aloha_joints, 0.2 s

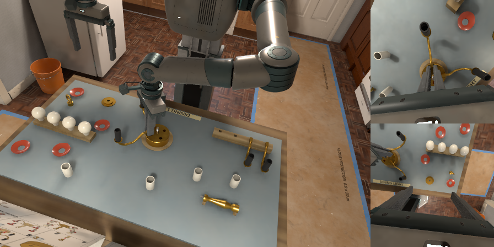R joints 97 58 -81 132 -78 98 -105, 445 -275 253, 0 0 -100, 0 -100 0, 128. L joints 87 14 -101 100 -98 78 -138, 566 -19 72, 6 -2 -100, -71 -71 -3, 10. Torso joints 786. Base. Camera 1111 212 757, -67 -13 -73, -30 95 10
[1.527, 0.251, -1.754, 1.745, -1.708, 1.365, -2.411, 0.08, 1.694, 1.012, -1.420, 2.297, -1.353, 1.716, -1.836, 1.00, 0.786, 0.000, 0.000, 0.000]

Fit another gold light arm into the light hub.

[1.515, 0.242, -1.754, 1.705, -1.676, 1.371, -2.448, 0.00, 1.694, 1.012, -1.420, 2.298, -1.353, 1.716, -1.835, 1.00, 0.787, 0.000, 0.000, 0.000]
